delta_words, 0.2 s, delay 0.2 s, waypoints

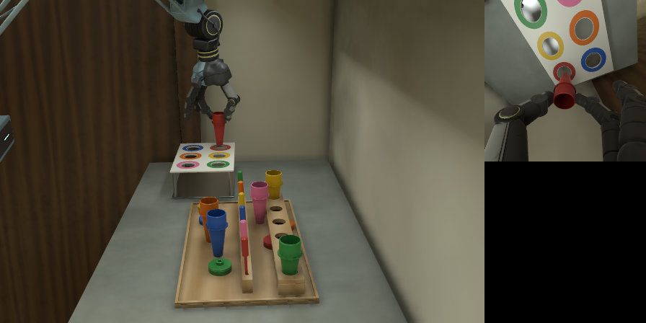R -81 375 1520, 11 98 19, -88 1 47, 34, tips 0 -31 175, 30 95 176, 0 26 178, -30 95 176. Camera 570, -1 33 94, 100 2 0

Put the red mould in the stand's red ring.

R down 50 near 10 tipaway 0 close 15t500510497i500500500m500482494r500500500
